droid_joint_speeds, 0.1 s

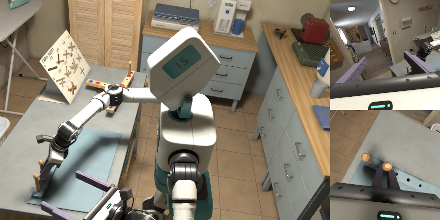R joints 88 -3 -89 64 -113 75 56, 607 85 76, 42 10 -90, 22 -97 0, 13. L joints -5 56 64 123 -77 69 -16, 417 404 406, 90 -44 -7, -44 -89 -10, 128. Torso joints 354. Base. Camera 223 953 1151, -7 -79 -61, -99 -1 13

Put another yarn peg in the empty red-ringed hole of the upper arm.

[0.17, 0.59, 0.10, 0.73, 0.09, 0.22, 0.16, 1.00, 0.00, 0.01, 0.00, 0.01, -0.01, -0.01, 0.02, 0.00, 0.000, 0.000, 0.000, 0.00]
